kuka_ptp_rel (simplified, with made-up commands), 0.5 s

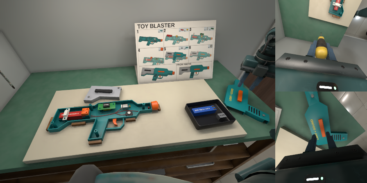R joints 81 89 -82 79 -90 90 -138, 366 -612 88, -1 0 -100, -79 -62 1, 33. L joints 110 28 -88 47 96 -110 -81, 586 277 300, 1 0 -100, -98 21 -1, 29. Torso joints 346. Base. Head -19 43. Camera 108 -27 459, 69 -24 -68, -33 -95 0

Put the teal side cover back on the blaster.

R: PTP_REL {A1 -2.47, A2 -0.42, A3 -1.47, A4 -2.39, A5 1.24, A6 -3.77, A7 -1.66}
L: GRIP(0.4)
